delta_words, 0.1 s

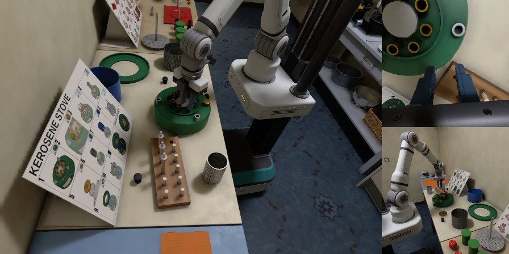R 59 567 630, 0 100 0, 74 -1 -67, 26. Base. Camera 722, 9 73 67, 99 -13 0

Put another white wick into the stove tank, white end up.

R left 4 down 3 near 15 ccw 20
